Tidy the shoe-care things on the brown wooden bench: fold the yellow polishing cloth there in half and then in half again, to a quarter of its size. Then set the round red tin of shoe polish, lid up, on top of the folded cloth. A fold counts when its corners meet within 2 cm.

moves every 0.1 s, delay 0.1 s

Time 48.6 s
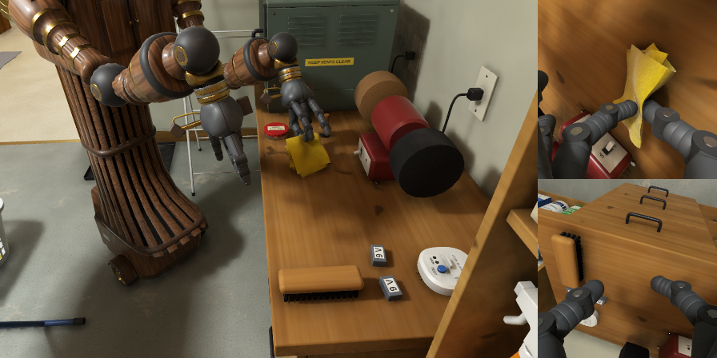C536 R485609404529594481470528591044t500469645i523602629m500530647r477603629e407591463 L520631474525582449464557574001t500521643i523422645m500502645r477422645e448622554

L492518518
L493518516501501501500
L494516514504501502500
L495514511506501502500
L497508506504501501500
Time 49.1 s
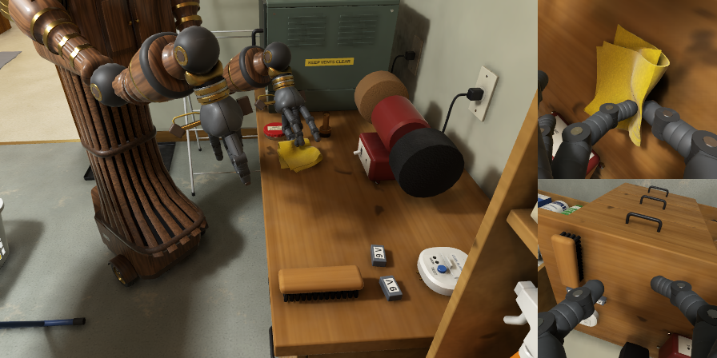C536 R485609404529594481470528591044t500469645i523602629m500530647r477603629e407591463 L515640483523584450463555575001t500521643i523422645m500502645r477422645e442629562

hold
hold
hold
hold
L500490496503500502500
L500481491506499504500
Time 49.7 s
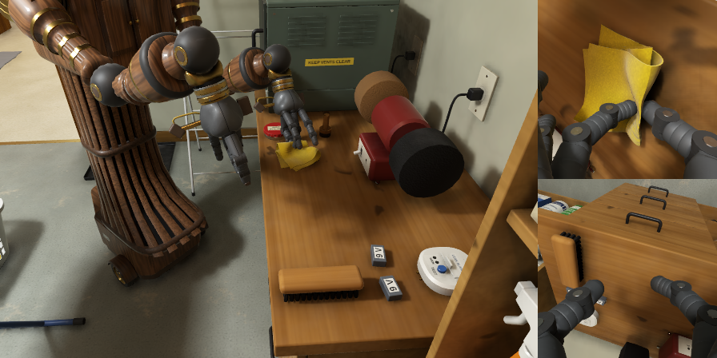C536 R485609404529594481470528591044t500469645i523602629m500530647r477603629e407591463 L514642485521586454463551578001t500521644i523422645m500502645r477422645e442629562

L500476483508500504500
L501475477510501504500
L501474473512501504500
L501475470512502504500
L501477468511502504500
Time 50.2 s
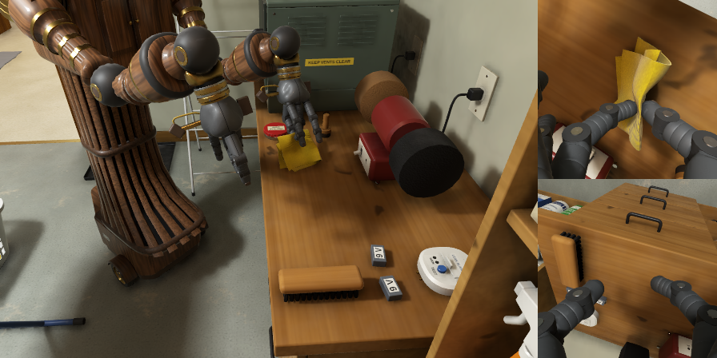C536 R485609404529594481470528591044t500469645i523602629m500530647r477603629e407591463 L515629473513594470460533586001t500521644i523422645m500502645r477422645e451615546

L501480468510502504500
L500486472508502503500
L500491477507502503500
L500494480506501502500
L501495483505501502500
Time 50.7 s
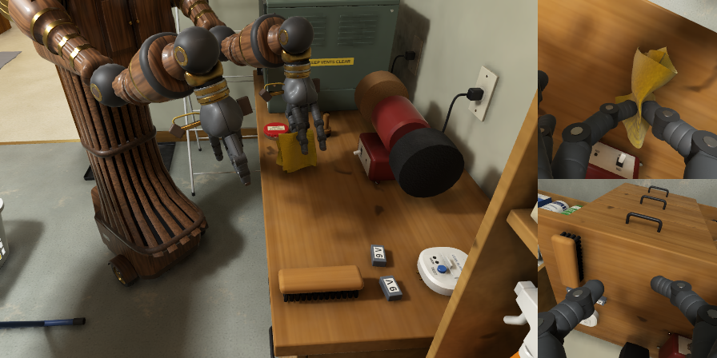C536 R485609404529594481470528591044t500469645i523602629m500530647r477603629e407591463 L516621458505599487462514591001t500521644i523422645m500502645r477422645e462589533

L500499486503501501500
L500500488502501501500
L499501492
hold
L500501500500500500500
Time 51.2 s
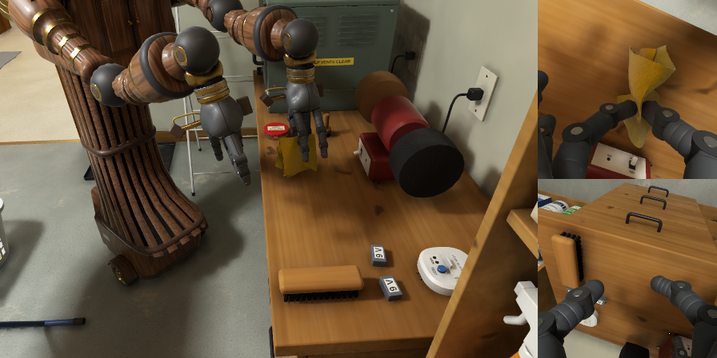C536 R485609404529594481470528591044t500469645i523602629m500530647r477603629e407591463 L516621452503600492463509592001t500521644i523422645m500502645r477422645e466567528

hold
L500499500
hold
hold
hold
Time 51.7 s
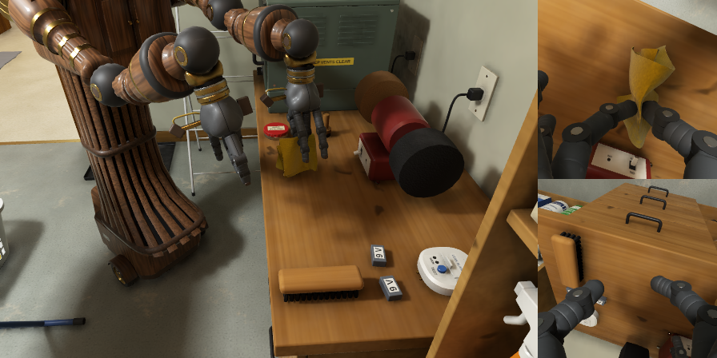C536 R485609404529594481470528591044t500469645i523602629m500530647r477603629e407591463 L516621452503600492463509592001t500521644i523422645m500502645r477422645e467566528

hold
hold
hold
hold
hold
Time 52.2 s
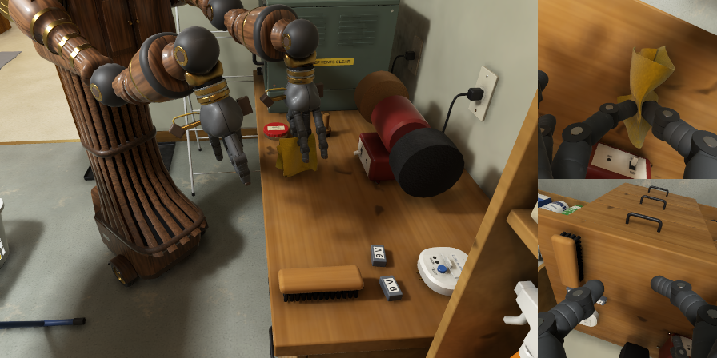C536 R485609404529594481470528591044t500469645i523602629m500530647r477603629e407591463 L516621452503600492463509592001t500521644i523422645m500502645r477422645e467566528

hold
hold
L501505501
L503510503
L508510505
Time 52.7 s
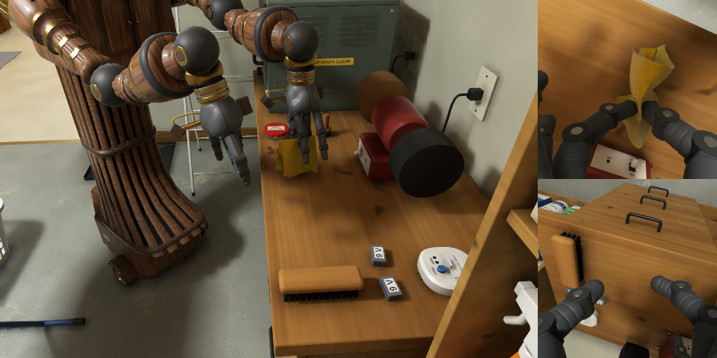C536 R485609404529594481470528591044t500469645i523602629m500530647r477603629e407591463 L516622452503600492463508592001t500521644i523422645m500502645r477422645e467566528

L513509507
L514507509
L513508511501500500500
L508509514503500501500
L501509515505500502500
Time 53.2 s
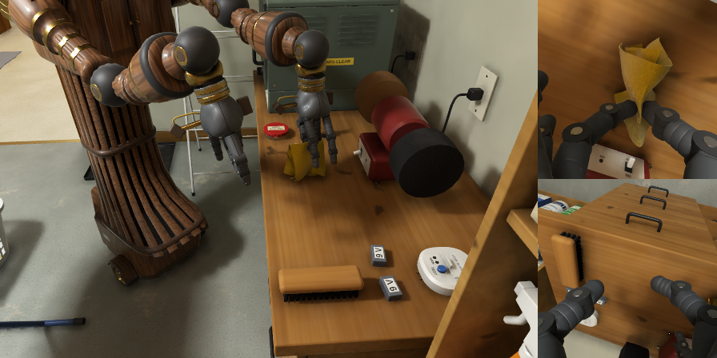C536 R485609404529594481470528591044t500469645i523602629m500530647r477603629e407591463 L523628457503600493463507593001t500521644i523422645m500502645r477422645e470565530

L498507513
L496503513
L495503514499500500500
L495502513
L496501510499500499500
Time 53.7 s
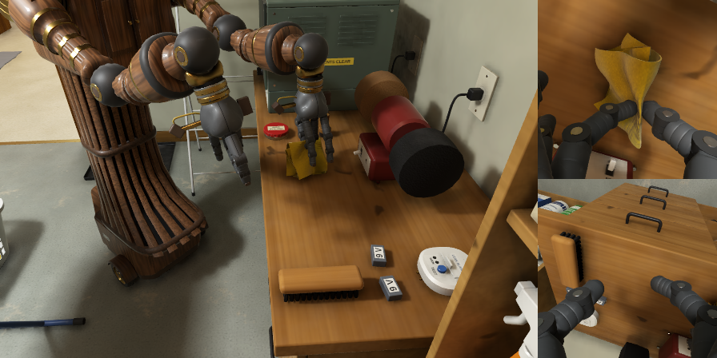C536 R485609404529594481470528591044t500469645i523602629m500530647r477603629e407591463 L521631465501600496463504593001t500521644i523422645m500502645r477422645e468582533

L498500504
hold
hold
hold
hold
hold
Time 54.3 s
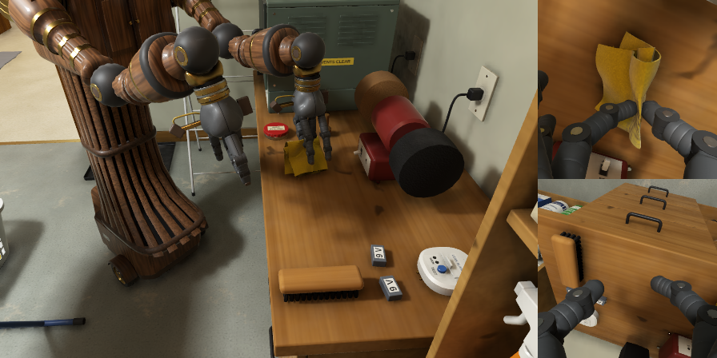C536 R485609404529594481470528591044t500469645i523602629m500530647r477603629e407591463 L521631466502600495463505593001t500521644i523422645m500502645r477422645e466588535

L494499507498500500500
L488499514495500499500
L485500518493500497500
L484500519491500496500
L488500513494500498500
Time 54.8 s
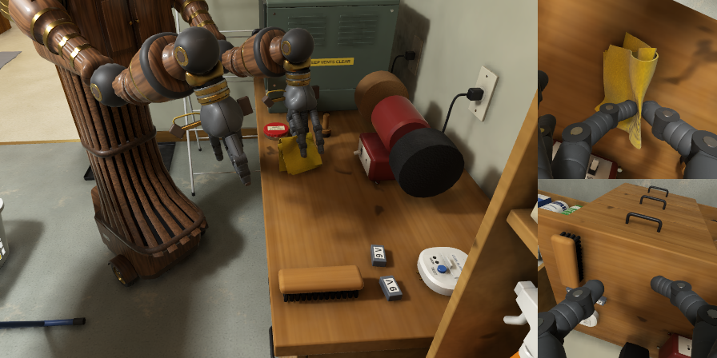C536 R485609404529594481470528591044t500469645i523602629m500530647r477603629e407591463 L515631472506599486463515592001t500521644i523422645m500502645r477422645e460600539

hold
L500499500500500500500
hold
hold
hold
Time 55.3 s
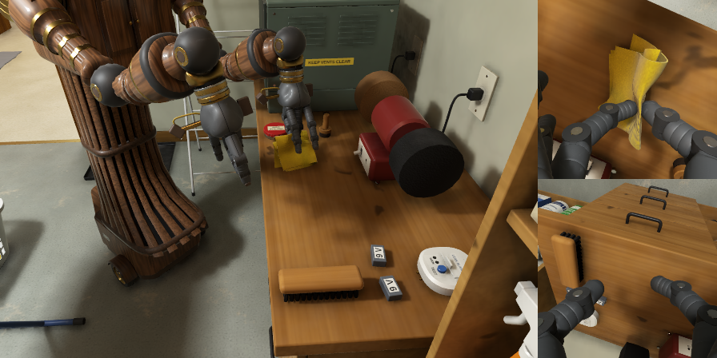C536 R485609404529594481470528591044t500469645i523602629m500530647r477603629e407591463 L513631474507598483463519591001t500521644i523422645m500502645r477422645e455607541

hold
hold
hold
L496507508494500500500
L493514516488501499500
L492517520486501499500
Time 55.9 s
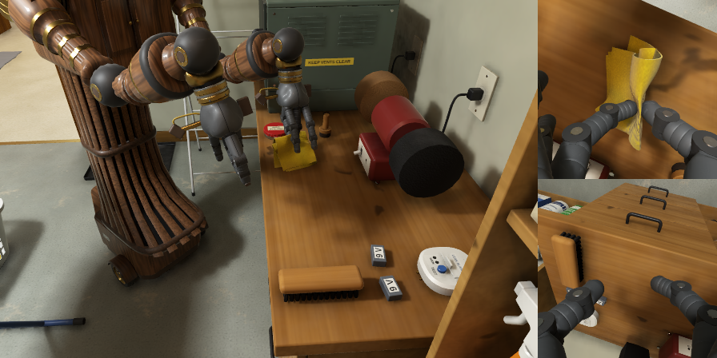C536 R485610404529594481470528591044t500469645i523602629m500530647r477603629e407591463 L512633476507597477464524590001t500521644i523422645m500502645r477422645e454610543

L493517518486501499500
L495519515487501497500
L495517512488501496500
L497510508492500498500
hold
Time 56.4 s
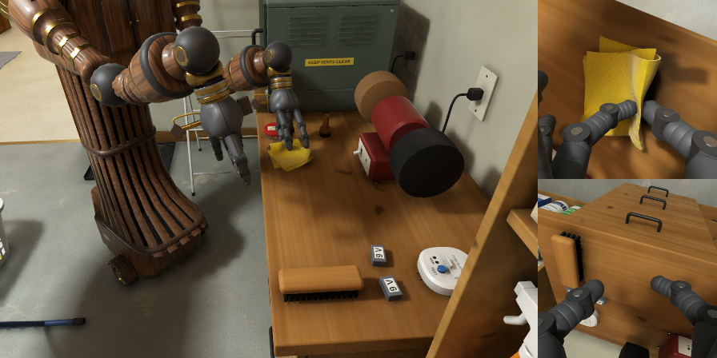C536 R485609404529594481470528591044t500469645i523602629m500530647r477603629e407591463 L509642484512588454467547582001t500521644i523422645m500502645r477422645e443627559

hold
hold
hold
hold
hold
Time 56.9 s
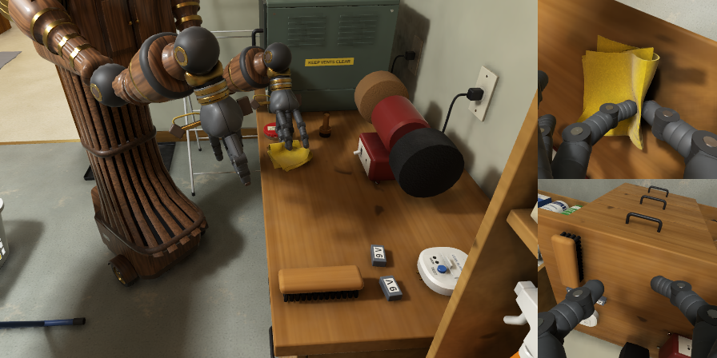C536 R485609404529594481470528591044t500469645i523602629m500530647r477603629e407591463 L509642484512587453467548581001t500521644i523422645m500502645r477422645e443629561

L499499500t500497500i500498499m500503498r500498499
L499498501t500501501i500489494m500491501r500488493
L499497502t500505501i500482490m500477502r500482489
L499496503t500507501i500482489m500474502
L499495504501500500500i500487491m500480501r500487491
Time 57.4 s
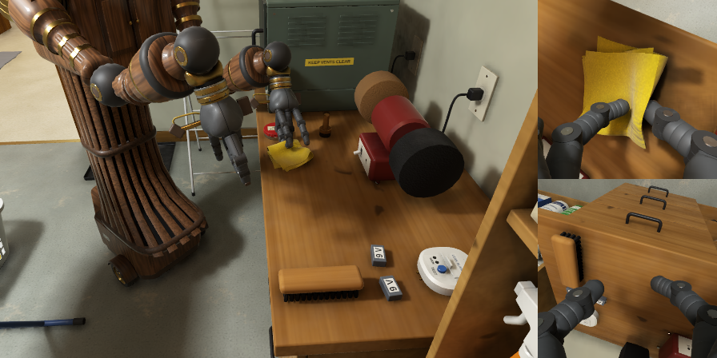C536 R485609404529594481470528591044t500469645i523602629m500530647r477603629e407591463 L509642485512588453467548581016t500523644i523409638m500489646r477409638e443629561

L498494506503500501500i500491493r500490492
L497491508506500502500
L496487509508500502500r500497497
L496480509509500502500
L497474507508500502500
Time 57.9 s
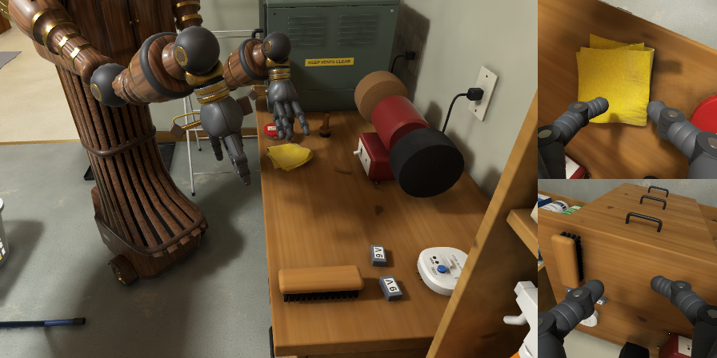C536 R485609404529594481470528591044t500469645i523602629m500530647r477603629e407591463 L507637489509592462466539586035t500528645i523398630m500474647r477398629e444627559

L499469503501499500500
L500469500495499497500
L500481500495499498500
hold
L500500500500500500500
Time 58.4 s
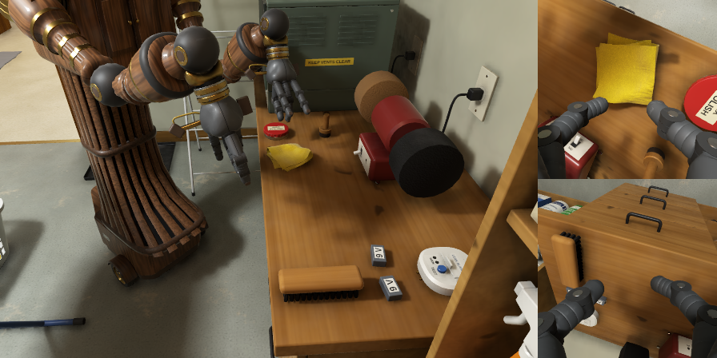C536 R485609404529594481470528591044t500469645i523602629m500530647r477603629e407591463 L506623490511591461465540585035t500528645i523398630m500474647r477398629e447623554

hold
L500500499501499500500
L501504494502494504500t500494499i500501500m500510498r500502502
L502508487504487508500t500498500i500499499m500502500r500499500
L503513479507481512500t500491497i500501500m500513496r500502502
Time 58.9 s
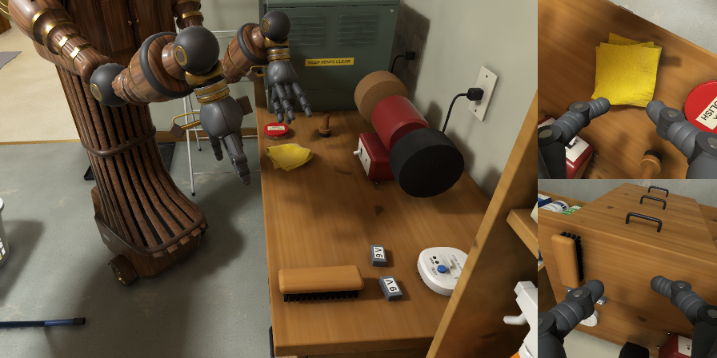C536 R485609404529594481470528591044t500469645i523602629m500530647r477603629e407591463 L507625488510593464458537583030t500526645i523400631m500478646r477398630e447622553

L503514473509477514500t500501500i500496496m500497501r500500499
L502512470511476512500i500496496
L500509469512477510500i500498498m500493502r500496496
L497505472512480507500t500502501i500498498r500498498
L495502476512482504500
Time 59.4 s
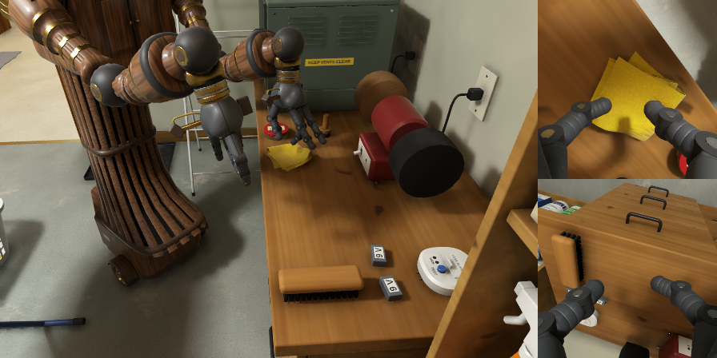C536 R485609404529594481470528591044t500469645i523602629m500530647r477603629e407591463 L508632473499599485421508561030t500525644i523402633m500477646r477401632e454608542

L493501478512482503500i500497498
L494503484512478500500
L496507492511475497500i500496496r500498498
L499510499508476496500i500497497
L502510503504480496500
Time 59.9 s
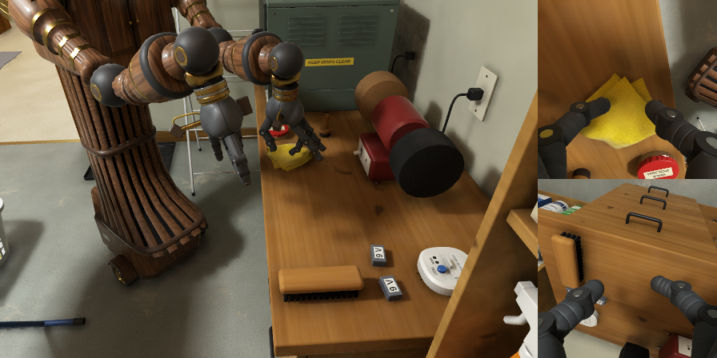C536 R485609404529594481470528591044t500469645i523602629m500530647r477603629e407591463 L506635465498600507403497524032t500526645i523399631m500476646r477403634e458589531

L501507503501489497500
L500503501500497499500
hold
hold
Lr500496497
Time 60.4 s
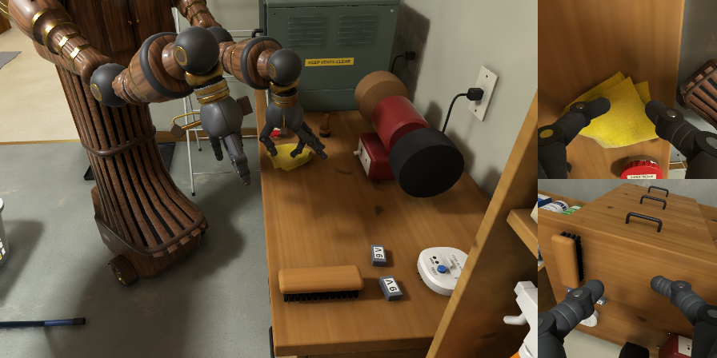C536 R485609404529594481470528591044t500469645i523602629m500530647r477603629e407591463 L506637466500600509400499510032t500526645i523398629m500476646r477404635e458589531

R500498500 L500500501
R500495500e500495500 Le500497501
R500491500e500492500 Lr500496496e500493501
R499488501e500489501 Lr500496497e500490501
R499486501e500487501 L499501501e500489502
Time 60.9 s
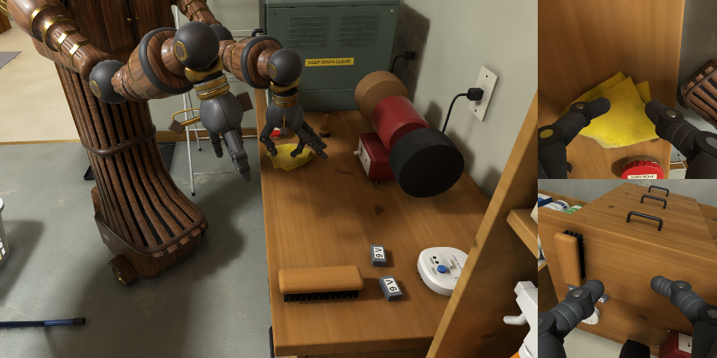C536 R485607404529594481470528591044t500469645i523602629m500530647r477603629e407589463 L506637466500600509400499510032t500526645i523398629m500476646r477401632e458587531

R500484501e500484500 Le500486502
R500483500e500482500 Le501484501
R500481500e500481500 L500500500e501482501
R500480500e500480500 Le502481501
R500479501e500480500 Le502480501
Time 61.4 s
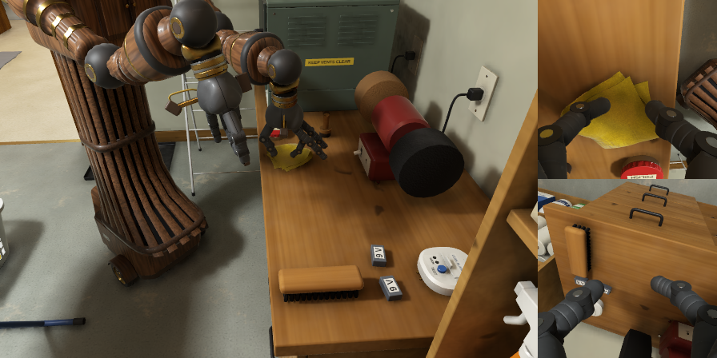C536 R485597404529594481470528591044t500469645i523602629m500530647r477603629e407579463 L506637466500600509400499510032t500526645i523398629m500476646r477398629e458579531

R499480501e500481500 Le502479500
R499481500e500482500 L500499500e503478500
R500483500e500483500 Le503478499
R500485500e500485500 Le503479499
R500487500e500488500 Le503482499
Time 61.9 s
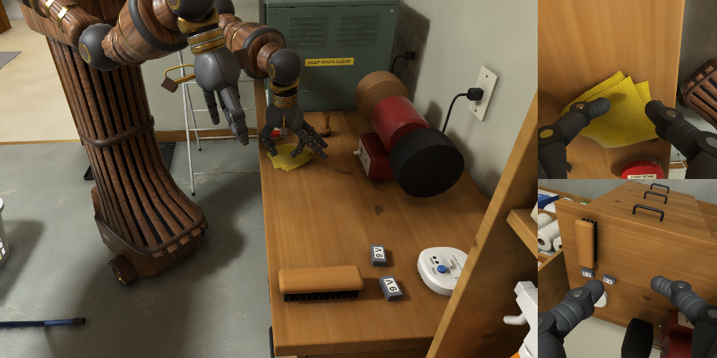C536 R485587404529594481470528591044t500469645i523602629m500530647r477603629e407569463 L506637466500600509400499510032t500526645i523398629m500476646r477398629e460567531

R500490500e500491500 L500499500e503485499
R500493500e500494500 L500498500e502489499
hold
hold
hold
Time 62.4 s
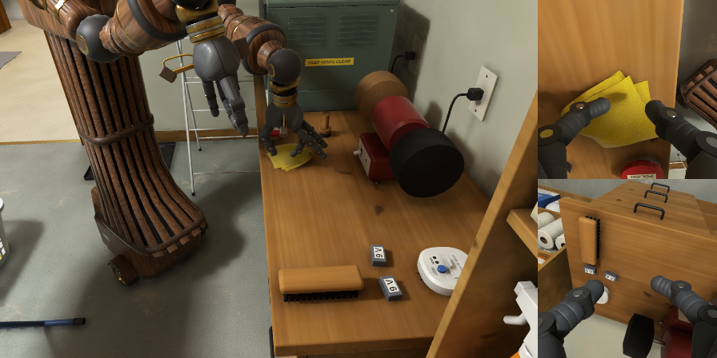C536 R485583404529594481470528591044t500469645i523602629m500530647r477603629e407564463 L506637466500600509400499510032t500526645i523398629m500476646r477398629e461559531

hold
hold
L500504499496501499500
L500509500493502497500
L500511502492502497500
L500511501495501498500
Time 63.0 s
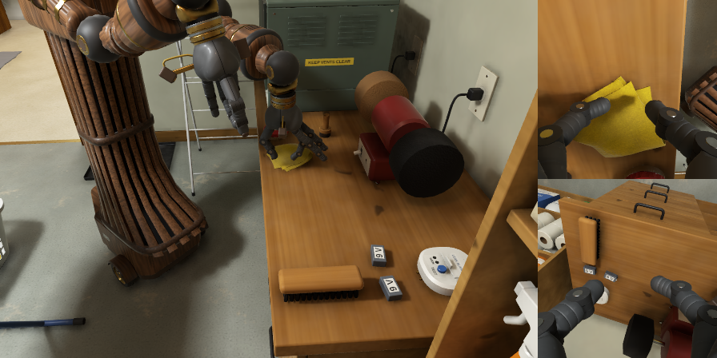C536 R485583404529594481470528591044t500469645i523602629m500530647r477603629e407564463 L507640466503600502401503511032t500526645i523398629m500476646r477398629e458569534

L500512501498501499500
L500511500
L500509500500500500500
L500505500
L500503500
